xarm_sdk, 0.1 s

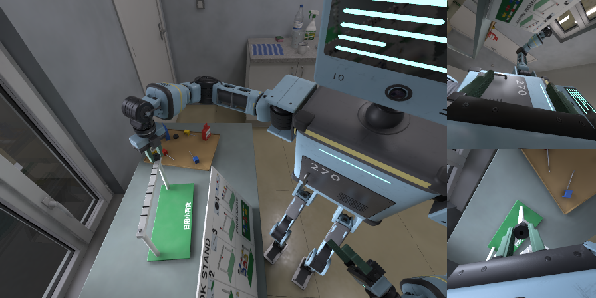R 413 -559 222, 0 -1 -100, -100 -6 0, 29. L 234 85 135, -12 -95 28, 42 21 89, 110. Base. Camera 614 -8 773, -51 -49 -71, -67 74 -3
right.set_servo_cartesian([412.8, -559.4, 222.3, 180.0, -0.3, -86.5])
right.set_gripper_position(223)
left.set_servo_cartesian([233.8, 85.2, 135.0, 72.4, 21.8, -14.1])
left.set_gripper_position(850)
base.move(0.0, 0.0, 0.0)

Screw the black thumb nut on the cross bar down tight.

right.set_servo_cartesian([412.7, -559.4, 222.4, 180.4, -0.2, -115.7])
right.set_gripper_position(0)
left.set_servo_cartesian([233.8, 85.3, 135.1, 72.4, 21.8, -14.1])
base.move(-0.3, 0.1, 0.0)
